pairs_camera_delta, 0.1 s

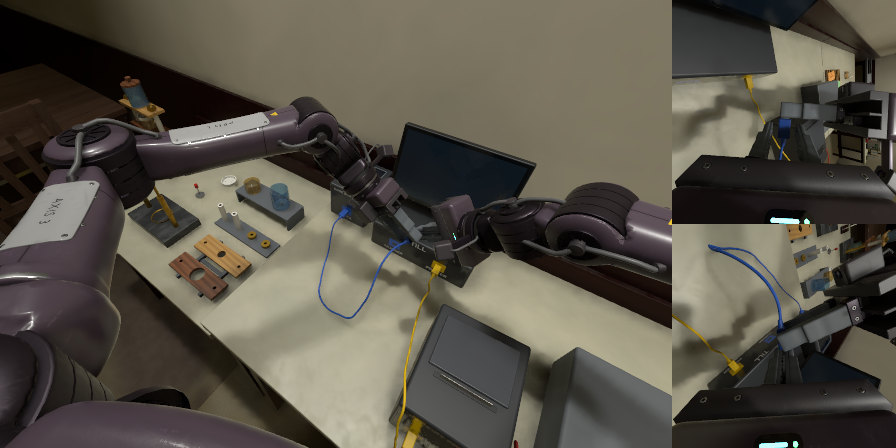R 171 17 595, -39 5 92, -39 -91 -12, 3. L 139 22 587, 67 70 24, 38 -5 -92, 32. Base. Camera 651, 0 -68 -73

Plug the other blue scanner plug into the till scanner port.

R: grip=-3 | L: position x=+1 y=+1 z=+0 grip=-32 | base forward=+0 left=+0 turn_left=+0.0
